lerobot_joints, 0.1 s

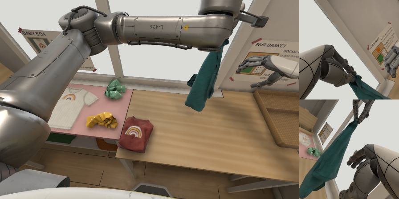R joints 45 94 -49 115 141 -25 -53, 594 -329 1232, 29 38 -88, 51 71 48, 69, tips 12 8 134, 25 94 135, 7 94 135, -12 94 131. L joints 89 24 -64 111 36 -84 76, 617 -177 1383, 34 -17 -93, -82 42 -37, 0, tips 18 -45 135, 26 -56 136, 3 -51 134, -11 -50 131. Torso joints 913. Base. Head 9 52. Camera 131 8 1605, 61 9 -79, 15 -99 0
{"right_j1.pos": 45.3, "right_j2.pos": 93.8, "right_j3.pos": -49.0, "right_j4.pos": 115.2, "right_j5.pos": 141.3, "right_j6.pos": -24.6, "right_j7.pos": -53.5, "right_grip.pos": 67, "right_thumb_x.pos": 11.7, "right_thumb_y.pos": 8.3, "right_thumb_z.pos": 133.7, "right_index_x.pos": 24.6, "right_index_y.pos": 93.7, "right_index_z.pos": 135.4, "right_middle_x.pos": 6.6, "right_middle_y.pos": 93.7, "right_middle_z.pos": 135.5, "right_ring_x.pos": -11.5, "right_ring_y.pos": 94.1, "right_ring_z.pos": 131.4, "left_j1.pos": 88.6, "left_j2.pos": 23.7, "left_j3.pos": -63.9, "left_j4.pos": 110.7, "left_j5.pos": 36.1, "left_j6.pos": -83.5, "left_j7.pos": 76.3, "left_grip.pos": 0, "left_thumb_x.pos": 17.5, "left_thumb_y.pos": -45.0, "left_thumb_z.pos": 135.0, "left_index_x.pos": 26.4, "left_index_y.pos": -55.5, "left_index_z.pos": 136.2, "left_middle_x.pos": 2.7, "left_middle_y.pos": -50.8, "left_middle_z.pos": 133.8, "left_ring_x.pos": -11.4, "left_ring_y.pos": -49.7, "left_ring_z.pos": 130.7, "t1.pos": 913.5, "forward.pos": 0.0, "left.pos": 0.0, "turn_left.pos": 0.0, "pan.pos": 8.6, "tilt.pos": 51.6}

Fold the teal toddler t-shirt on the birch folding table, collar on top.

{"right_j1.pos": 33.8, "right_j2.pos": 92.7, "right_j3.pos": -38.0, "right_j4.pos": 109.8, "right_j5.pos": 151.1, "right_j6.pos": -31.7, "right_j7.pos": -66.0, "right_grip.pos": 67, "right_thumb_x.pos": 11.4, "right_thumb_y.pos": 8.5, "right_thumb_z.pos": 133.6, "right_index_x.pos": 24.6, "right_index_y.pos": 93.5, "right_index_z.pos": 135.4, "right_middle_x.pos": 5.8, "right_middle_y.pos": 94.0, "right_middle_z.pos": 135.5, "right_ring_x.pos": -11.5, "right_ring_y.pos": 94.3, "right_ring_z.pos": 131.4, "left_j1.pos": 88.8, "left_j2.pos": 23.6, "left_j3.pos": -63.7, "left_j4.pos": 110.6, "left_j5.pos": 36.3, "left_j6.pos": -83.6, "left_j7.pos": 76.2, "left_grip.pos": 0, "left_thumb_x.pos": 24.3, "left_thumb_y.pos": -90.6, "left_thumb_z.pos": 108.2, "left_index_x.pos": 17.8, "left_index_y.pos": -28.0, "left_index_z.pos": 122.0, "left_middle_x.pos": 5.7, "left_middle_y.pos": -41.2, "left_middle_z.pos": 127.6, "left_ring_x.pos": -11.3, "left_ring_y.pos": -51.7, "left_ring_z.pos": 131.7, "t1.pos": 911.5, "forward.pos": 0.1, "left.pos": -0.1, "turn_left.pos": 0.0, "pan.pos": 8.6, "tilt.pos": 51.6}
